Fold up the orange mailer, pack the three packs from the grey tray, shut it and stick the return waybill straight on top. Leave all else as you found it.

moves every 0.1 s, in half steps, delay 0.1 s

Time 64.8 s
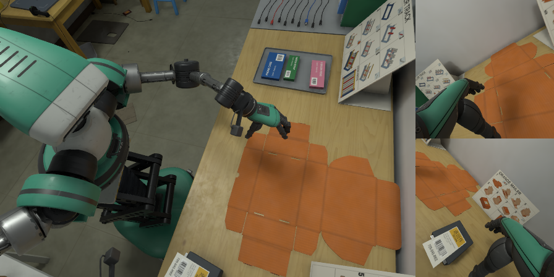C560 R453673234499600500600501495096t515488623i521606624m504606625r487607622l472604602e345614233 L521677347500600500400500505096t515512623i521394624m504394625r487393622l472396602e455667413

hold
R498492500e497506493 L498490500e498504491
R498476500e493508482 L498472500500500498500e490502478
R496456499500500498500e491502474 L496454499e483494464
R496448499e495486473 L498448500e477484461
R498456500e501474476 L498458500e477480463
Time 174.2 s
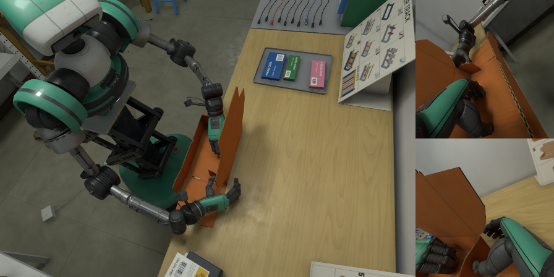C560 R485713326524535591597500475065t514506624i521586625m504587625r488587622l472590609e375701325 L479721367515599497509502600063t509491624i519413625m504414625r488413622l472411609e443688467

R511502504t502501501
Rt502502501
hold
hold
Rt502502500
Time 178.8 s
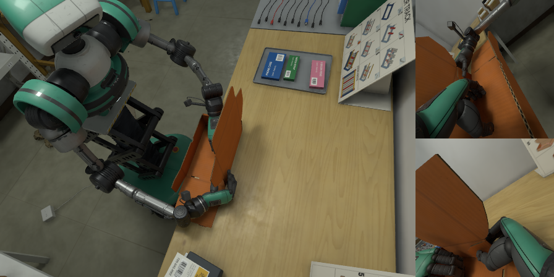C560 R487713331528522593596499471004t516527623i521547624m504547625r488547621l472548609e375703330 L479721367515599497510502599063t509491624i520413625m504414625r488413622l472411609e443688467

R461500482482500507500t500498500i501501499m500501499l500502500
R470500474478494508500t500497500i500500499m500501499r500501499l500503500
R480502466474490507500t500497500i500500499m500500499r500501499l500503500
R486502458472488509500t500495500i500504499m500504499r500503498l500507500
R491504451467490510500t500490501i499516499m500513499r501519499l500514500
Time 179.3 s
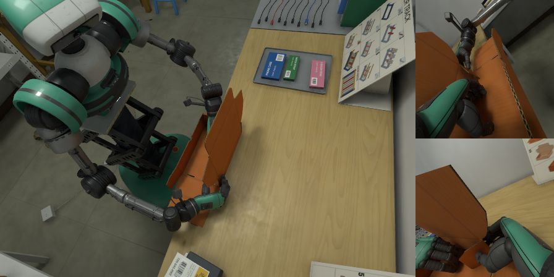C560 R479713326524539589597499474016t516523623i523554626m504553627r487552621l473552609e369703325 L478720367514599497511502599063t509491624i522413625m504414625r488413622l472411609e443688467

R500504447465494512500t500486501i500525499m500525498r500526500l500525500
R510504451468498508500t500485501i498525500m500523499r501525501l499522501
R516496458474500507500t500485500i498518500m500520500r501515501l500522500
R519462467487504504500t500491500r500510500
R518422471498510502500t500497499
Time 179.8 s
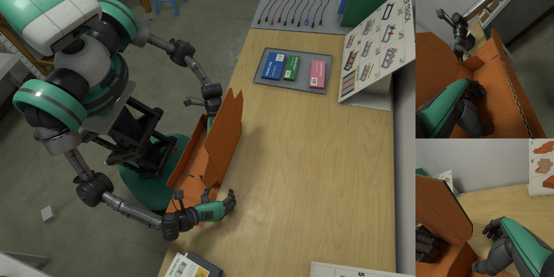C560 R480711314518562576597500477069t515501625i521585625m504585625r488584622l472587609e372696314 L478720367514599497511502599063t509491624i522413625m504414625r488413622l472411609e443688467

R515400476504522499500t500502500
R514402482507532497500t500504500r500501500
R517420487509534496500t500504501
R521442488509530496500t500505500
R527466487506520499500t500505500
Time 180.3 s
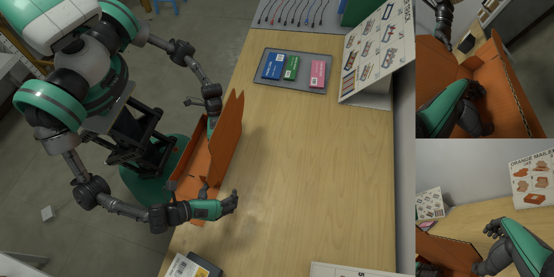C560 R484689309537558573589499455068t515504625i521586625m504586625r487587621l472588609e371694312 L478720367514599497511502599063t509491624i521413625m504414625r488413622l472411609e443688467

R528484481t500505500
R512502460495492503500t501505500
R485512440489480506500
R452510454489482506500t501505500
R425504485493488503500
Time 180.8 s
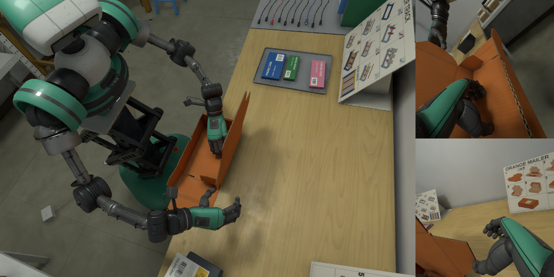C560 R484688301533561572591500459063t515508624i521586625m504586625r487587621l472588609e374690308 L478720367514599497511502599063t509491624i521413625m504414625r488413622l472411609e443688467

R408500511496492501500t500499500
R401502517496492501500
R400506519495492503500
R400512519495490503500
R402516522495488503500
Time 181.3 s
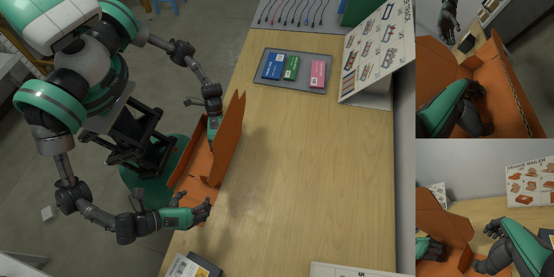C560 R457688304527565571594499466063t515508624i521586625m504586625r487587621l472588609e351693308 L478720367514599497511502599063t509491624i522413625m504414625r488413622l472411609e443688467

R404524524493486503500
R405530528493486503500
R408536531493484503500
R414544534491482504500
R422552536489480504500
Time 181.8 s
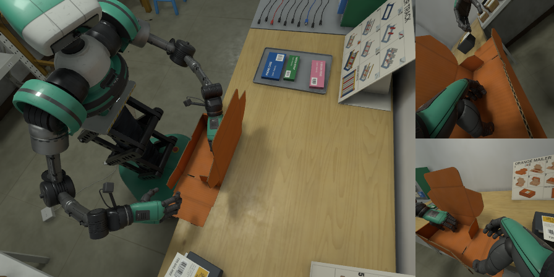C560 R433696311518570569597498477063t515508624i521586625m504586625r487587621l472588609e332696318 L478720367514599497511502599063t509491624i521413625m504414625r488413622l472411609e443688467

R431564542489478506500
R446572547487476506500
R480572549485474505500
R518564544485474505500
R554540515
